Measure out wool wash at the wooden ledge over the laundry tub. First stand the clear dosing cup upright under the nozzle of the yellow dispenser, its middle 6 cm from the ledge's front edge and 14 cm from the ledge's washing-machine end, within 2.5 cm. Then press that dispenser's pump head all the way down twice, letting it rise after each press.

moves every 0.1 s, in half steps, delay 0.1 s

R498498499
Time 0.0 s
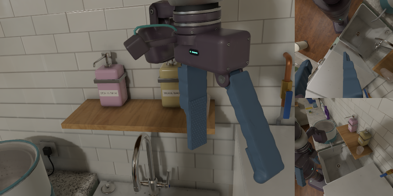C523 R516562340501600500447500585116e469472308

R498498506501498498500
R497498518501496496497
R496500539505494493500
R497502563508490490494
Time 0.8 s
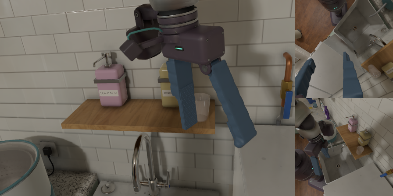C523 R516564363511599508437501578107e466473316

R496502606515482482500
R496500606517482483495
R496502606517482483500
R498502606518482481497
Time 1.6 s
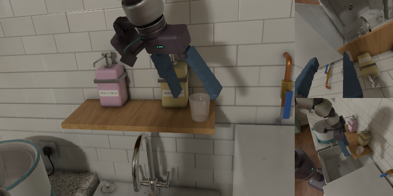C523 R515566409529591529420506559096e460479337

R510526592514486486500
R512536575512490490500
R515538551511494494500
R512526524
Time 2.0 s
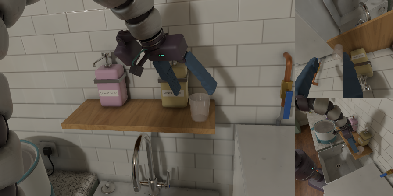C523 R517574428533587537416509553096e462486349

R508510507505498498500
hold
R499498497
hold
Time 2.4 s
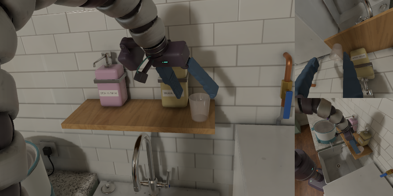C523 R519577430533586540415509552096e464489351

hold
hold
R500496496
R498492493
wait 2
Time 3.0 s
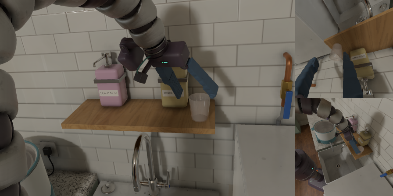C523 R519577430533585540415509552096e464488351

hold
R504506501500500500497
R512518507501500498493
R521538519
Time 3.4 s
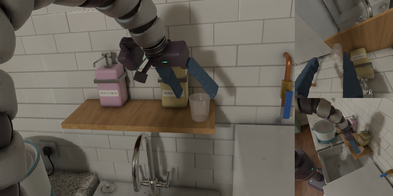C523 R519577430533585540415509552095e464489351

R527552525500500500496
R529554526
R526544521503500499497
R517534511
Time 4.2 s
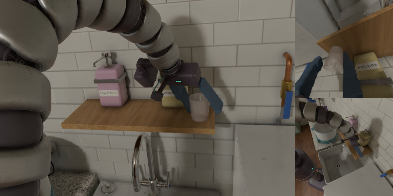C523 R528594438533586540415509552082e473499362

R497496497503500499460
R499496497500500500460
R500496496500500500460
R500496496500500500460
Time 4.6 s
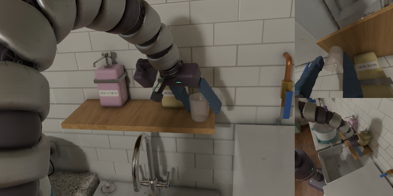C523 R527594438534585540415509552070e473499362

R500496496500500500490
R499496497500500500490
R499494497500500500490
R495484492
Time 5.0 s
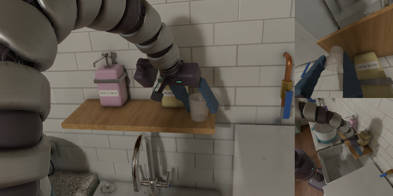C523 R528594438534585540415509552066e473499362

R491474486
R487466482
R487468482500500500500
R494480489
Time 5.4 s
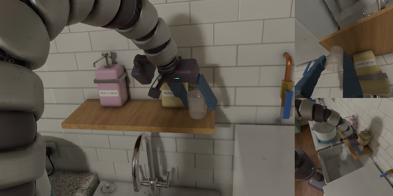C523 R526589436534585540415509552066e471496359

Re493500502
hold
hold
R486496492500498500500
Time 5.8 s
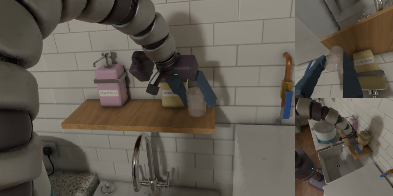C523 R525587436534585540415509552066e469495359

R469496492500496500500
R442498499500492500500
R423502511500490500500
R422510524499490502500
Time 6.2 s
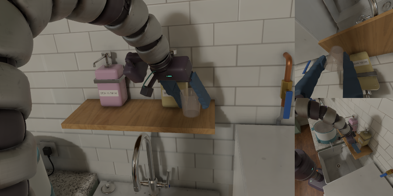C523 R519588435533585542413509549066e465494357

R434520532499490502500
R463526524499492502500
R486522509502496501524
R496510499502498501500
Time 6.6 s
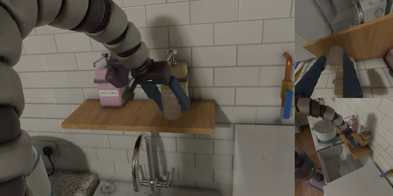C523 R505592442530585543411510544066e457497361

R497500497
hold
hold
hold
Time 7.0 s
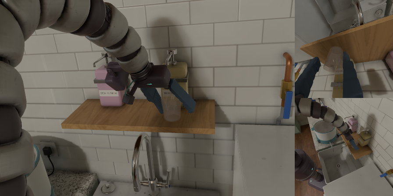C523 R505594442530585543410509543090e458498362

hold
R494486493
R485474488
R474452477
R469432469500500500492
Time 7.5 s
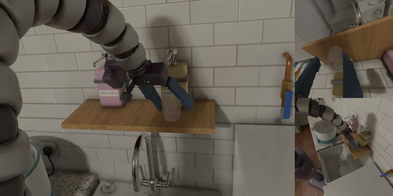C523 R503591441530585544410509543090e457496360

R469416464502498501500
R474406467504496501476
R482396474506494502500
R488394480507492503470
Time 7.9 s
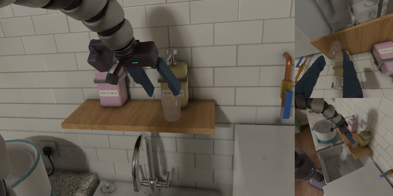C523 R497572434528583548409508541064e451487348

R494390487512490502500
R497390490512490502467
R509400504512490502500
R527410525512492502478
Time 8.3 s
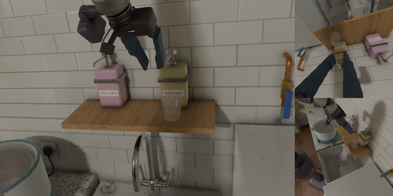C523 R495549432523579556406503535023e454478335

R547440550507494503500
R560472572504496501497
R567494583
R565504583505500498495
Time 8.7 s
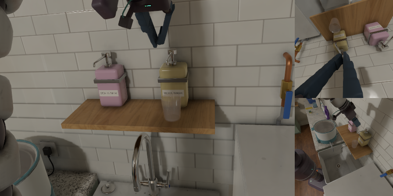C523 R506538445519578560405500531004e465477341

R557512575
R544512568
R528510549
R514508531
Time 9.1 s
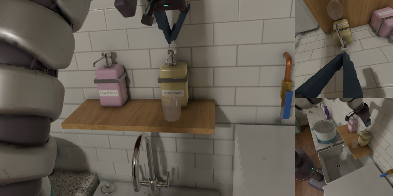C523 R517541461520578560405500531000e476486359

R504504512
hold
hold
R500498496500500500500
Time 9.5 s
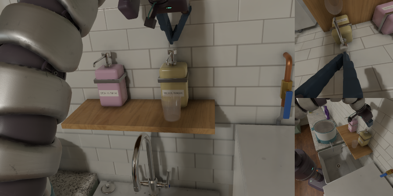C523 R518542464520576561405500531000e478488362

hold
R500500496
R498506495
R498514495499500502500
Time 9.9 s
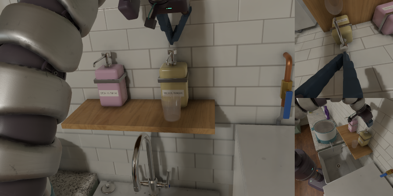C523 R518542464520576561405501531000e478489362

R498522495
R500526496
R500524496
R498522495
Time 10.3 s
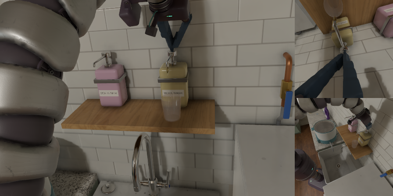C523 R518547464520576562405500531000e478489362

R498518495
hold
hold
hold
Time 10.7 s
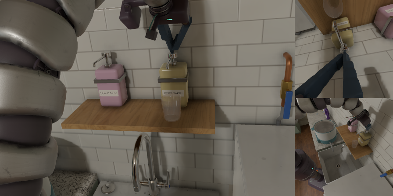C523 R518549464520576562405500531000e478490362

R500488496
R500470496
R500468496
R501476498
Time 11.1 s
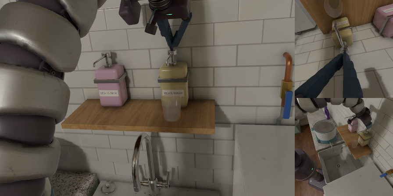C523 R518546464519577561405500531000e478489362

R500490496
R498506495
R498518495
R500522496
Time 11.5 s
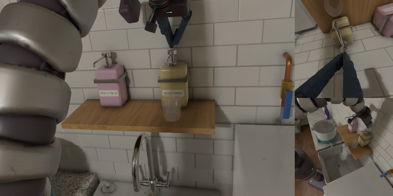C523 R518546464519577561405500531000e478489362

R500522496
R498524495
R498518495
R499498497500500500510
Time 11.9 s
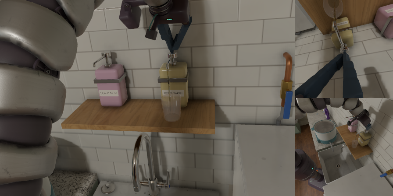C523 R518549464520576562405500531000e478489361

R499498497500500500505
hold
hold
hold
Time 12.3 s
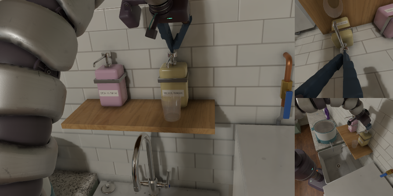C523 R518548464520576562405500531000e478489362

hold
hold
hold
hold
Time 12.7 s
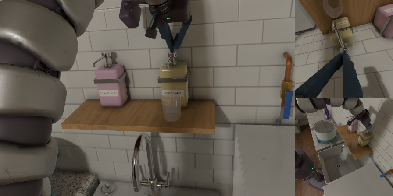C523 R518548464520576562405500531000e478489362

hold
hold
R499492497
R500478496500500500509
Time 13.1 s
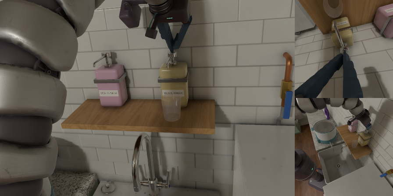C523 R518548464520576562405500531000e478489362

R498466484
R493458467498500499530
R485464434497502501500
R478480408495502502540
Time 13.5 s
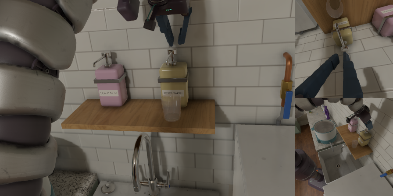C523 R517542460520577561405500531027e477487359

R473494391492502503526
R472496389490502503540
R473496391489502502527
R474496394488502504538
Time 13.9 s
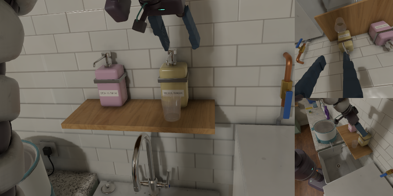C523 R512541438520578559405500533080e470478341

R478496402490502505500
R480494413490502505516
R486496437490502503500
R492496460
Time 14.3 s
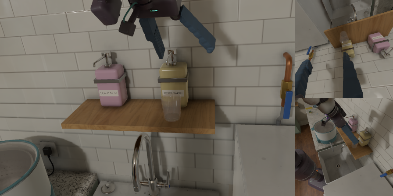C523 R507541420520581555406500534116e465473324

R495498481
hold
hold
R499498497497500501500
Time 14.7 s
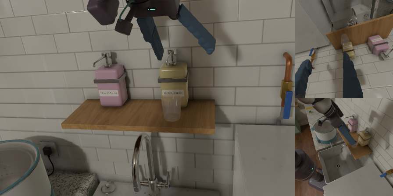C523 R506541415520582553406500534116e463472321

hold
hold
hold
hold
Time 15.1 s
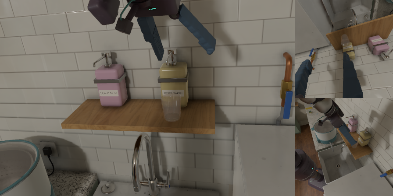C523 R506541415519583552406500534116e464472322

hold
hold
hold
hold
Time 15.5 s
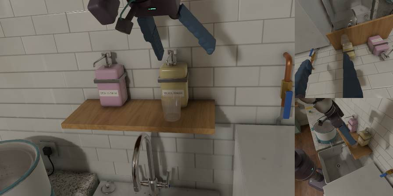C523 R506541415519583552406500534116e464472322

hold
hold
hold
hold
